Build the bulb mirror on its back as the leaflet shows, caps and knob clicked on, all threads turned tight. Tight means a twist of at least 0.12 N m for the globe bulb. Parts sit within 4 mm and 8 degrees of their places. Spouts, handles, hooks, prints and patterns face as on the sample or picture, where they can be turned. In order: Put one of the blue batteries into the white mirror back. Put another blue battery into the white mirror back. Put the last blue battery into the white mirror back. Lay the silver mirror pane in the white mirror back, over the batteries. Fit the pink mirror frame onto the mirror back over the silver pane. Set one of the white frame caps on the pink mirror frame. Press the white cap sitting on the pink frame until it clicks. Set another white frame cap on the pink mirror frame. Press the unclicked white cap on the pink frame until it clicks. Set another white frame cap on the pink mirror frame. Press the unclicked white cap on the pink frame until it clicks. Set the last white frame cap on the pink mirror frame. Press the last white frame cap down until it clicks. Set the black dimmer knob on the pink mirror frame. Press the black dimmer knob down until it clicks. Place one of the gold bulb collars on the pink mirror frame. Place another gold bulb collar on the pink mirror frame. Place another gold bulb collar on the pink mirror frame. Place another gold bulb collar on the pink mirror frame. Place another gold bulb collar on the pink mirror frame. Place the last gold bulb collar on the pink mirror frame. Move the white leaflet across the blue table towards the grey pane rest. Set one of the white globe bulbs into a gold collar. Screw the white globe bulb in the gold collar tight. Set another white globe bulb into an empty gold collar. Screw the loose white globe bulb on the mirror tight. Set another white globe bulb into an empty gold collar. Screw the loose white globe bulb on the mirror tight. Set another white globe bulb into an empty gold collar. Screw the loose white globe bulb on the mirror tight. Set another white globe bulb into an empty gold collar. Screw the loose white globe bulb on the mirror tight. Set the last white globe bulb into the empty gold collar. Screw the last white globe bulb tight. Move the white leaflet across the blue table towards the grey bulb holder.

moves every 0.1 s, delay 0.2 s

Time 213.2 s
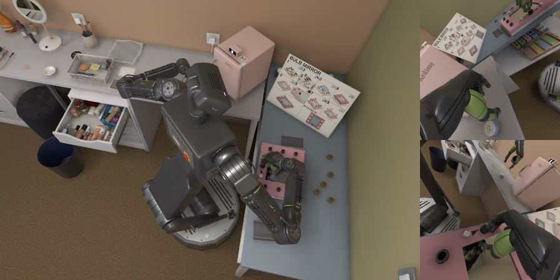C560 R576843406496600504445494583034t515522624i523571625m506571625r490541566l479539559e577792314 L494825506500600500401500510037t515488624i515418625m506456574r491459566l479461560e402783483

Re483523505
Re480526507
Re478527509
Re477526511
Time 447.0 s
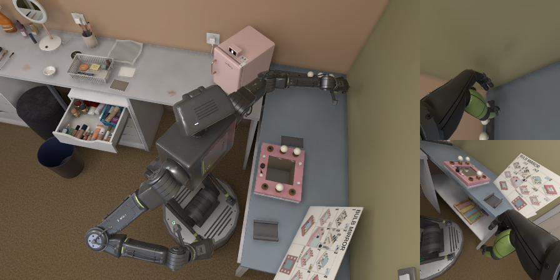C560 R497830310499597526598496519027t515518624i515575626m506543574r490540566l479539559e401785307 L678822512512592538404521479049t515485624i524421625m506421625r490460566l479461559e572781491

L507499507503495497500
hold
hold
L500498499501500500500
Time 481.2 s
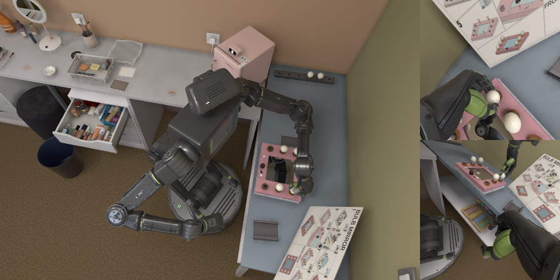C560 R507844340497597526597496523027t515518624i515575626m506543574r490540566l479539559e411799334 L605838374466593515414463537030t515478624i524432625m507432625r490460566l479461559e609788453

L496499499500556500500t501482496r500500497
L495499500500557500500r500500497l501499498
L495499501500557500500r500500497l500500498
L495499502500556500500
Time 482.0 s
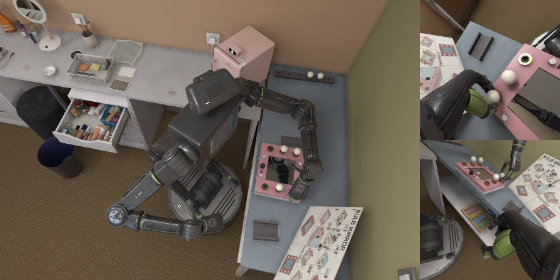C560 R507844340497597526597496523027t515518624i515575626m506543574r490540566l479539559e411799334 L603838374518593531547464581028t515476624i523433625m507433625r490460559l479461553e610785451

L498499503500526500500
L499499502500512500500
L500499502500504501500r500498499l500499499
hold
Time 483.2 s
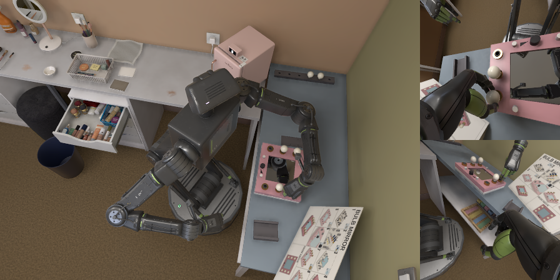C560 R507844340497597526597496523027t515518624i515575626m506543574r490540566l479539559e411799334 L603838374533594514587465536028t515477624i524433625m507433625r490457556l478459551e609783447

L499499502500497500500t501500500i500500501m500501500
L500499501500490500500t500502500i500498500m500498500
L500499500500481500500t501504500i500496500m500496500
L501499500499467499500t501505500i500492500m500492500r500501502l500501501
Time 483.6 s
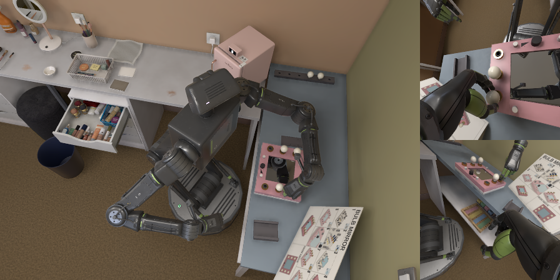C560 R507844340497597526597496523027t515518624i515575626m506543574r490540566l479539559e411799334 L603838374532594515585465539031t514479625i524433626m507433625r490457556l478459551e609784447

L503498499499456499500r500504503l501503503
L503499498499451500500t500501500r500501505l501502505e503498511
L503499498499449500500r500501504
L504499499499449500500r500499505
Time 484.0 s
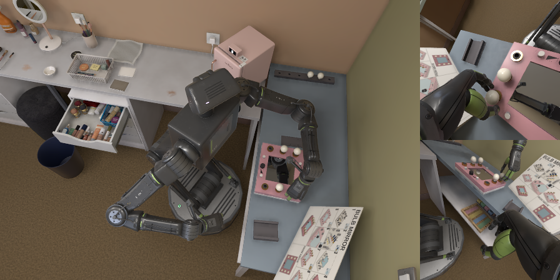C560 R507844340497597526597496523027t515518624i515575626m506543574r490540566l479539559e411799334 L603838374521593529553464577043t515483625i524425626m507425625r490460558l478461553e610784451

L504499501499450500500l500500502
L503499501499450500500r500500503
L503498502499450500500l500500502
L504499503499450500500r500500502
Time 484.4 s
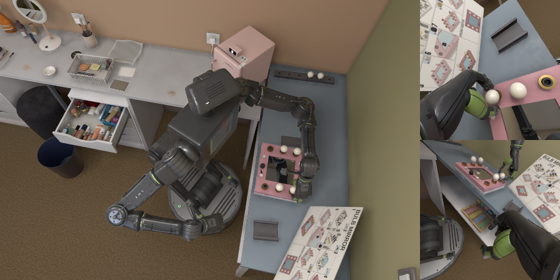C560 R507844340497597526597496523027t515518624i515575626m506543574r490540566l479539559e411799334 L604838374495593536486464592043t515482625i524425626m507424625r490459564l479461557e610785454

L504499503500450500500r500501501l501500502e499502497
L502499503500449500500r500501501e498503493
L502499504499449500500l500500501
L501500505499450500500
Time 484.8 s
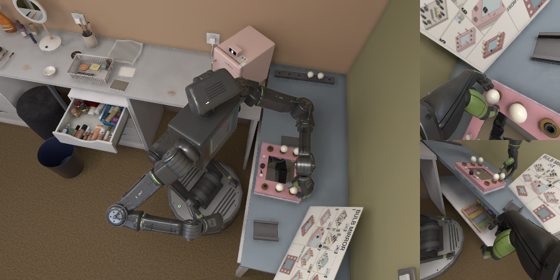C560 R507844340497597526597496523027t515518624i515575626m506543574r490540566l479539559e411799334 L604838374472593522427464558043t515482625i524425626m507424625r490460566l479461559e610786455

L501499504500452500500e496506489
L500499504500463500500
L500498502500476500500
L500499502500488500500
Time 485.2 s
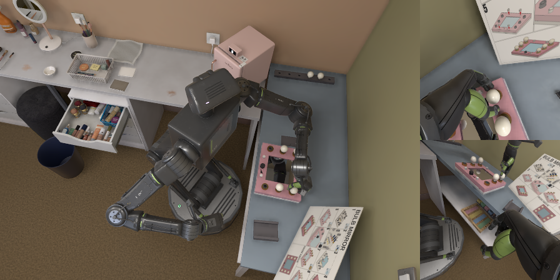C560 R507844340497597526597496523027t515518624i515575626m506543574r490540566l479539559e411799334 L604838375464593498407464495043t515482625i524425626m507424625r490460566l478461559e608790452

hold
hold
hold
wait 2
L500499500
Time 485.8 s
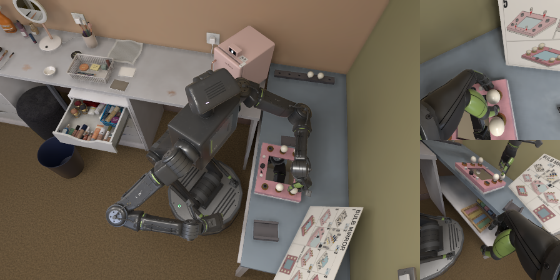C560 R507844340497597526597496523027t515518624i515575626m506543574r490540566l479539559e411799334 L604838375465593493409464481043t515482625i524425626m507424625r490460566l478461559e608791450

hold
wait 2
L500499501500501500500t500489500i500511500m500511500
L501500501500502500500t500495500i500503500m500502500
L501500500500504500500t500496500i500504500m500503500
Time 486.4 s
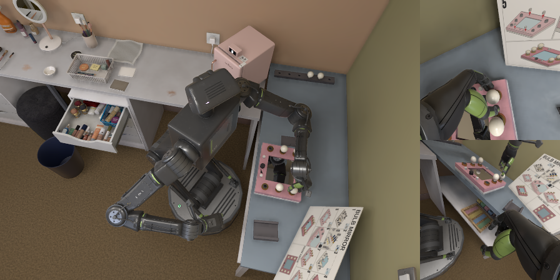C560 R507844340497597526597496523027t515518624i515575626m506543574r490540566l479539559e411799334 L604838375465593493409464481042t515482625i524425626m507425625r490460566l478461559e607791450

L501499500500507500500t500497499i500503499m500502499
L501499499500516500500t501490498i499507499m499507499r500500498l501500499
L500500499500526500500t501483496i499510498m499509498r500500497l501500497
L500500498500539500500t501481495i499510498m499509497r500500497
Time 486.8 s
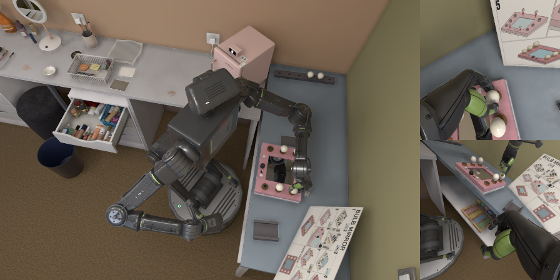C560 R507844340497597526597496523027t515518624i515575626m506543574r490540566l479539559e411799334 L605838375464593496407464490031t515477624i524431625m507430625r490460566l478461559e608790450

L499499497500550500500t501480495m500508497r500500497l501500497e505490510
L498499497500555500500r500500497
L497500497500556500500r500500497l501499498
L497500498500557500500r500500497l500500498
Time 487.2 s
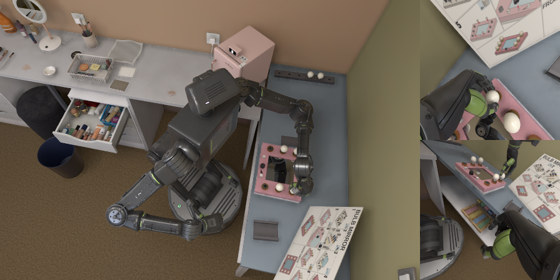C560 R507844340497597526597496523027t515518624i515575626m506543574r490540566l479539559e411799334 L604838374469593518419464546028t515476624i524433625m506432625r490460562l479461556e609787453

L496500499500557500500
L496500499500556500500r500499497l500500498
L496500500500556500500
L496500501501557500500
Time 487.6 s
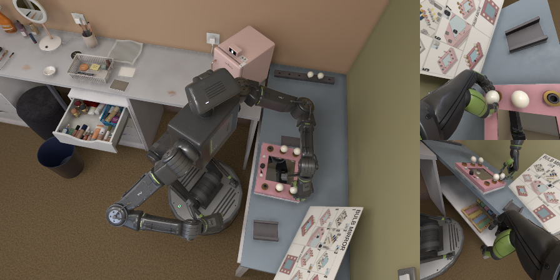C560 R507844340498597526597496523027t515518624i515575626m506543574r490540566l479539559e411799334 L604838374493593535481464591028t515476624i524434625m506432625r491460559l479461554e610785454

L496500502501557500500t500480495r499499499l500499499e499496487
L496500503500556501500e499496488
L497500504500554501500e498498487
L498500503501541501500t499480495m500506498r500499499l500499499e498498489
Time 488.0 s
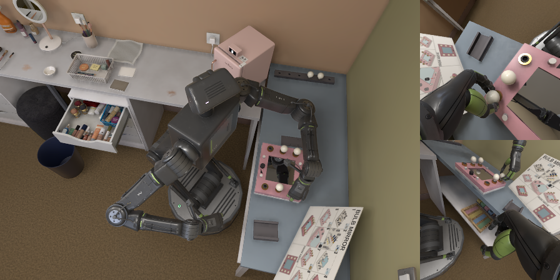C560 R507844340498597526597496523027t515518624i515575626m506543574r490540566l479539559e411799334 L603838374519593531547464580028t516476625i524434625m506433625r490459557l479460552e610784451

L498500502501526500500
L499499501500513500500
hold
hold
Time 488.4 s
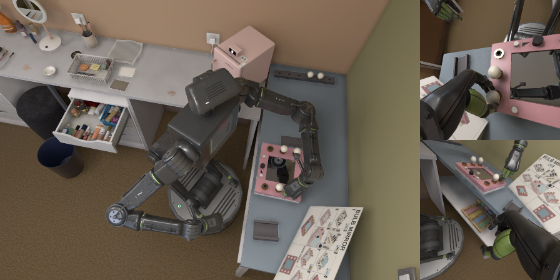C560 R507844340497597526597496523027t515518624i515575626m506543574r490540566l479539559e411799334 L603838374533593514586464537028t516476625i524434625m506433625r490458556l478459551e609783447

L500499501500500500500
Lt498480494r500499500l500499500
hold
hold
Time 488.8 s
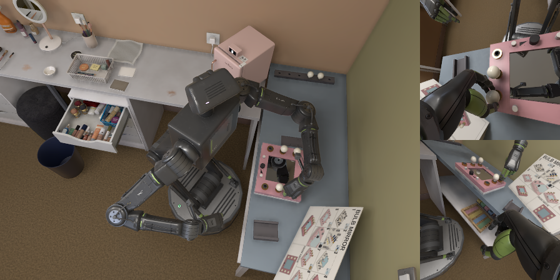C560 R507844340497597526597496523027t515518624i515575626m506543574r490540566l479539559e411799334 L603838374533593513587464535028t516476625i524433625m506432625r490458556l478459551e609783447

L499500500500498500500t498484496i499508498
L499500499500496500500t499493498i499503499m500503499
L499499499500490500500t500501500i500499500m500499500
L500499499500481500500t501502500i500497500m500497500
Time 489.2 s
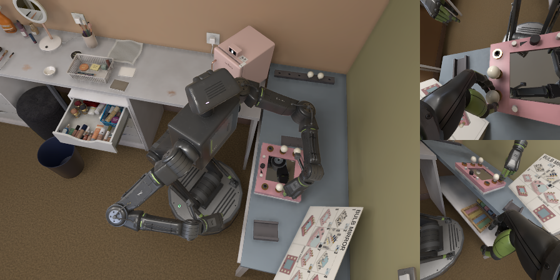C560 R507844340497597526597496523027t515518624i515575626m506543574r490540566l479539559e411799334 L603838374533593513586464537028t515476624i524433625m506432625r490457556l478458551e609783447

L501499498500466500500t500504500i500495500m500495500
L502500498500454500500t500505500i500491500m500493500r500502503l500501501
L502499499500448500500t500505500i500494500m500496500r500503504l501503503e502500510
L503499500499447500500t500502500r500502506l501502506
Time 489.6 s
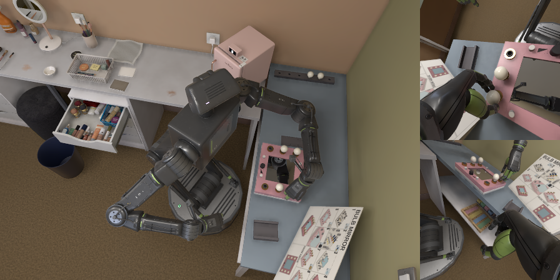C560 R507844340497597526597496523027t515518624i515575626m506543574r490540566l479539559e411799334 L603838374526593525566464566037t515480624i524429625m506428625r490457556l478458551e610784449

L504499500499448500500t500499500l500500504
L504499501499448500500i499500500l500500502e501500507
L504499501499448500500r500500502l500500502e501499505
L504499502499448500500r500500502
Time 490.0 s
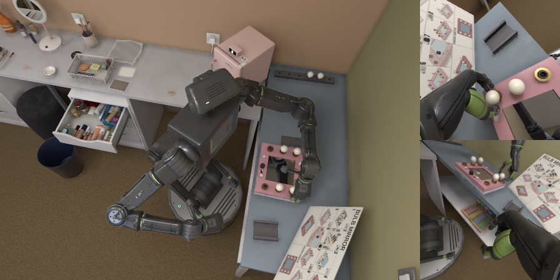C560 R507844340497597526597496523027t515518624i515575626m506543574r490540566l479539559e411799334 L604839374500593536501464593043t515483624i524424625m506425625r490460562l478460556e610784453

L503499503500447500500r500500502
L503498503500448500500r500500502l500500501
L503499504499447500500
L502499505499447500500e497505492
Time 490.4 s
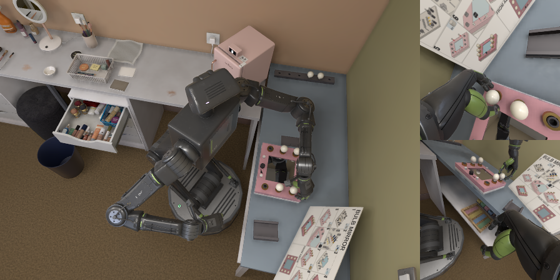C560 R507844340497597526597496523027t515518624i515575626m506543574r490540566l479539559e411799334 L604838374475593526435464567042t515482625i523424625m506425625r490460565l478460558e610785455

L501499505499447500500l501500501e497504489
L500499504500450500500l501501501
L500500504500463500500
L500499503500476500500
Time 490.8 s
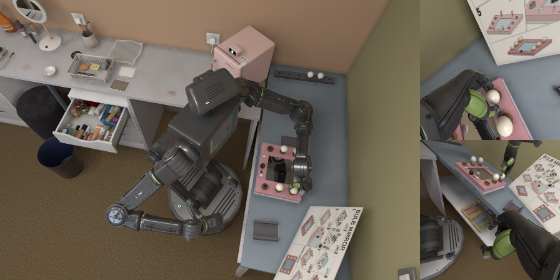C560 R507844340497597526597496523027t515518624i515575626m506543574r490540566l479539559e411799334 L605838375464593500407464501042t515482625i523424625m506425625r490460566l479460559e609788452

L500499502500488500500
L499499501
hold
L500499501
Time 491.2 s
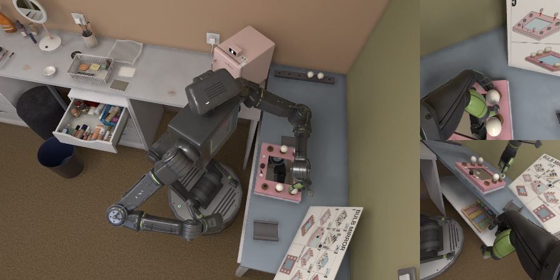C560 R507844340497597526597496523027t515518624i515575626m506543574r490540566l479539559e411799334 L605838375466593489411464472042t515482625i523424625m506425625r490460566l479461559e607790449

Lt500494500i500506500m500505500
Lt500488500i500512500m500511500
L501499501500502500500t500494500i500506500m500505500
L501500501500505500500t500494498i500502499m500502499r500500499l500500499
L500500501500507500500t501483495i499506498m500506497r500500497l500500498
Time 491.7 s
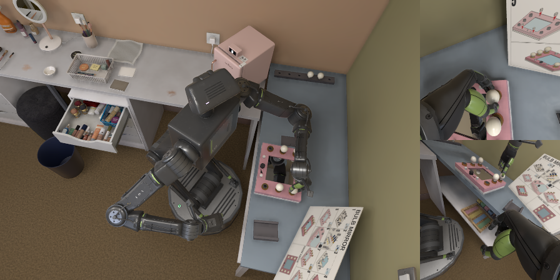C560 R507844340497597526597496523027t515518624i515575626m506543574r490540566l479539559e411799334 L605838375466593490411464473030t515476625i524431626m506430626r490460566l479461559e607790449

L501499500500512500500t502474492i499511497m499511496l501500497
L501499500500518500500t502474492i499511497r500500497
L501499500499521500500t502473492i499512497m499512496r500500497l501499497
L501499499499521500500m500512496r500500497
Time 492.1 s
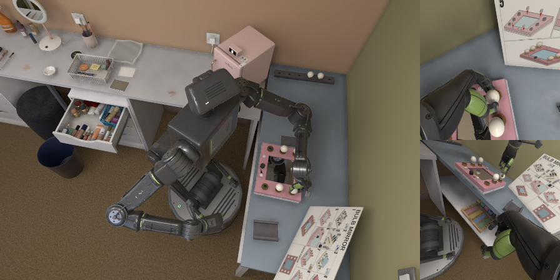C560 R507844340498597526597496523027t515518624i515575626m506543574r490540566l479539559e411799334 L604839375464593495408464486028t516475624i524432625m506431625r490460563l479461557e608790449

L501499499500521500500r500500497l500500498
L501499499500521500500t501474491r500500497l500500498e503493504
L501499499500521500500
L501499499500521500500
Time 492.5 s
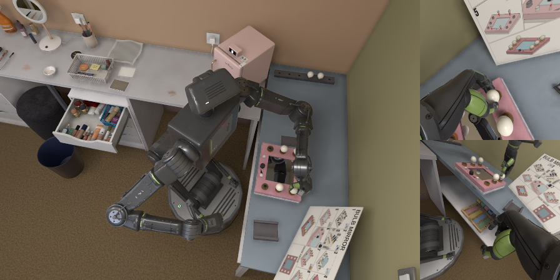C560 R507844340498597526597496523027t515518624i515575626m506543574r490540566l479539559e411799334 L604839375464593506408464516028t516474624i524432625m506431625r491460560l479460554e609789452

L500499499500521500500r499499499l500499498
L500499499499521499500
L500499499499521500500
L500499499500521500500r500499499l500499499
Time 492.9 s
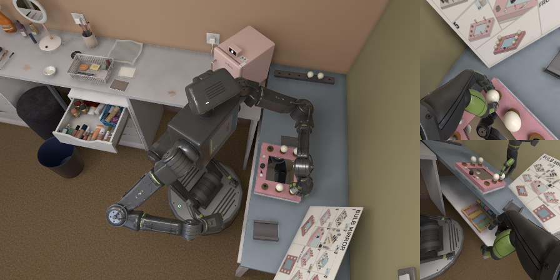C560 R507844340498597526597496523027t515518624i515575626m506543574r490540566l479539559e411799334 L604839374468593517417464543028t516474624i524432625m506431625r490460558l479460552e609787453

L500499498500521500500
L499499498500521500500
L499499498499521500500r500498499
L499499498499520500500
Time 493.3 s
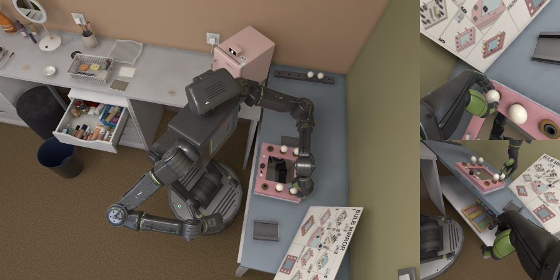C560 R507844340497597526597496523027t515518624i515575626m506543574r490540566l479539559e411799334 L604839374475593526435464566028t517475624i524432625m506432625r490459557l478459551e610786454

L499499499499515500500
L499499499500511500500
L498499499500508501500t497473491
L500499501500498500500
